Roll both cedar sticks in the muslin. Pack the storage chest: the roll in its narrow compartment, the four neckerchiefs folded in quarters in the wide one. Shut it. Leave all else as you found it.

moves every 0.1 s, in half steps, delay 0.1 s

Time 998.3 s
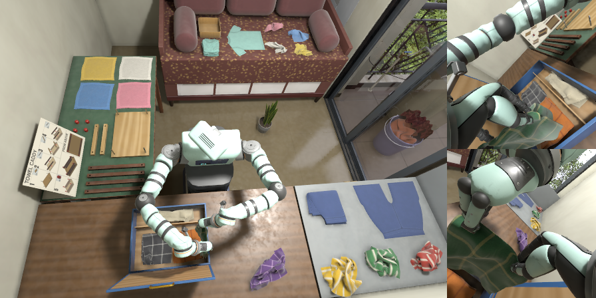C563 R506821278500600500600500503000t513529605i514543605m502541606e433795326 L503821305499600500598500517000t512471606i519460605m503459607e590787341

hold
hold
R488500501 L488500501
R474502501500500502500 L474502501500500502500
R460504500500498504500 L460504500500500504500
R450508497500498504500 L450508499
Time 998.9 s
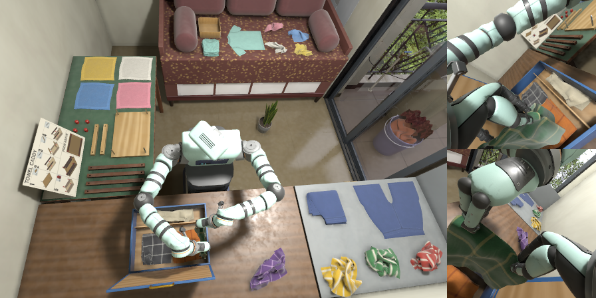C563 R502822278499600500600501503000t513529605i514543605m502541606e431796326 L499822304499600500599501517000t512471606i519460605m503459607e588787340

R446510497500498504500 L446510497498500504500
R446508497500498506500 L444508497498500506500
R446506497 L446508499
R446508497500498504500 L446510499498500504500
R446508497500498506500 L446510499498500506500
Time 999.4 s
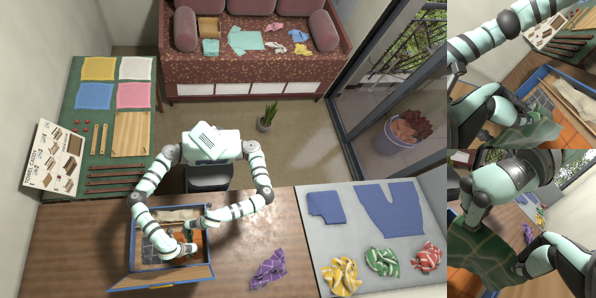C563 R485826276495600500600505505000t513529605i514543605m502541606e421798329 L482826303495600500598505517000t512471606i519460605m503459607e573791336

R446510497500498506500 L446508497498500506500e452512495
R448512497500500506500 L448512497500500506500e454514497
R452516497500500508500 L452516499500500508500
R456522498499500512500 L454524499497500510500
R460528498499500512500e492504504 L458528498497500514500
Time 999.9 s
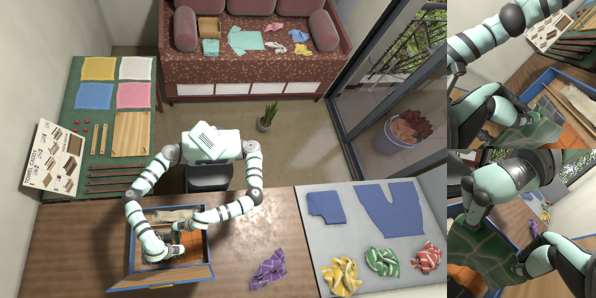C563 R470831275488599499599512506000t513529605i514543605m502541606e415800332 L467831301489599499598511517000t512471606i519460605m503459607e561795335

R460532500497500514500 L462532498497500514500
R464534500497500514500 L464536500497500514500
R474540501 L472542500497500510500
R484544501500500504500 L484546501
R494548502 L494550502500500502500
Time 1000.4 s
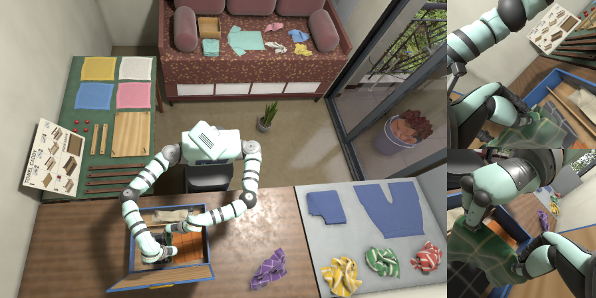C563 R461841274480598498598520506000t513529605i514543605m502541606e412802334 L459841300480598498597520516000t512471606i519460605m503459607e557803334

R506548502m502493496 L504550504
R518548503500500498500 L518548505500500500500e512524497
R526546505 L528546506500500498500e516520495
R530542506500500496500 L532542508500500496500
R534540506 L534542508500500496500
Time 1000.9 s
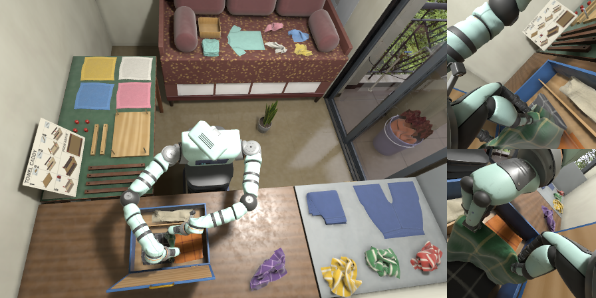C563 R465857275482598499598519506000t513529605i514542605m503541606e412810332 L463857301481598498597519516000t512471606i519460605m503459607e561811333

R538540506500500494500 L538540506500500494500
R540538506501500490500 L540538506501500490500
R540538506501500490500 L540538506501500490500
R538538506501500490500e517526491 L540536506501500490500
R540536506499500488500 L540536506501500488500
